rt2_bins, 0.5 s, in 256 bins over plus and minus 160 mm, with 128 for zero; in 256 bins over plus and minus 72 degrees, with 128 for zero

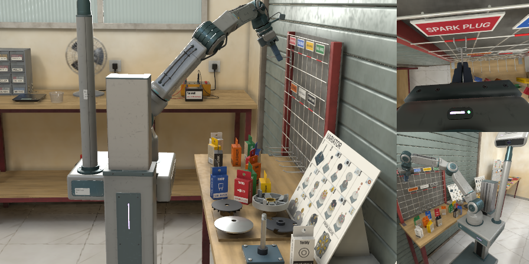R 402 -545 456, 4 -50 -86, -100 -9 0, 3. Base. Camera -1767 -249 674, 97 2 -24, 2 -100 1

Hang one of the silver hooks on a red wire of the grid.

0 128 127 126 127 127 128 186 128 128 128
